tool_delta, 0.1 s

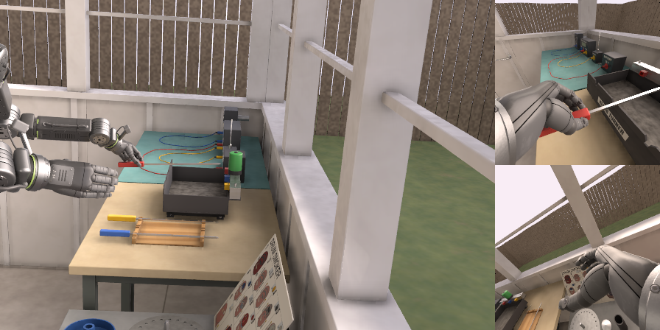R -273 356 1058, 21 34 92, 98 0 -22, 64, tips 13 1 105, 18 78 106, 3 78 105, -10 78 102, -23 79 90. L -342 604 1936, 61 79 2, 4 -1 -100, 11, tips 13 -27 104, 21 -50 105, 6 -51 105, -9 -36 47, -18 -35 42. Base. Camera 753, 2 29 96, 100 -7 0

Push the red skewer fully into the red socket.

R500500500500500500501t500500500i500500500m500500500r500500500l500500500 L501426499500496500489t503474488i497512496m499512495r500500500l500500500 B500500500
